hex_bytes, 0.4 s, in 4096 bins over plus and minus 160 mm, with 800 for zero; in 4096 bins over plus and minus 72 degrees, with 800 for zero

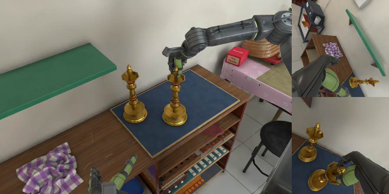R 92 557 773, 0 100 0, -37 0 93, 19, tips 15 30 124, 24 64 125, 6 65 125, -10 40 65, -21 39 59. L -116 509 313, 6 24 97, 91 -41 4, 96, tips 15 12 123, 21 -106 124, 4 -106 125, -13 -107 122, -28 -104 102. Base. Camera 841, -4 66 75, 100 6 0

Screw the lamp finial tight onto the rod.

8037FE80580E7F888AF9B7F78647CE8037CB7ED7FE7C67DF8018007E480C80D7DC7FF7F87F9800800800000800800800800800800800800800800800800800800800800800800
